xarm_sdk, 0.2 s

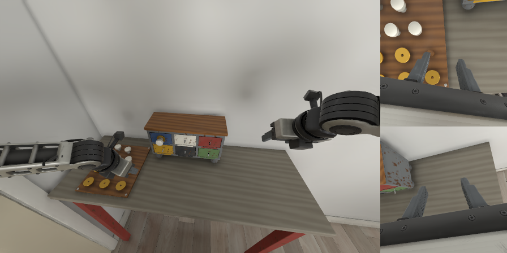R 472 -216 236, 56 2 -83, 5 -100 0, 62. L 381 297 87, 43 1 -90, -24 -96 -12, 50. Base. Camera 125 14 527, 78 12 -62, 16 -99 0
right.set_servo_cartesian([471.6, -216.0, 235.7, 179.8, -34.4, 2.7])
right.set_gripper_position(483)
left.set_servo_cartesian([380.8, 297.4, 87.1, -172.3, -24.1, -17.1])
left.set_gripper_position(384)
base.move(0.0, 0.0, 0.0)

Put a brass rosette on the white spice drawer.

right.set_servo_cartesian([471.6, -215.9, 235.8, 179.8, -34.4, 2.7])
left.set_servo_cartesian([360.4, 314.1, 84.0, -179.2, -12.6, -2.3])
